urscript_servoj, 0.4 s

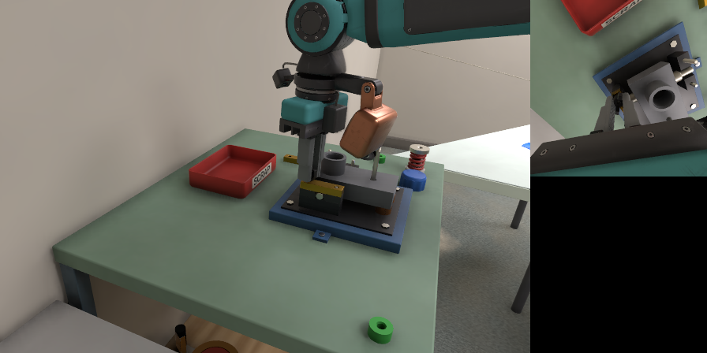R joints -10 11 89 0 80 -168, 761 126 936, 0 0 -100, -3 -100 0, 15. Camera 467 611 1190, 56 -71 -43, -77 -63 4
servoj([-0.1772, 0.1961, 1.5502, 0.0025, 1.3911, -2.9319])
rq_move(220)

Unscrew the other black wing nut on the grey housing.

servoj([-0.1776, 0.1967, 1.5483, 0.0031, 1.3936, -2.9312])
rq_move(153)
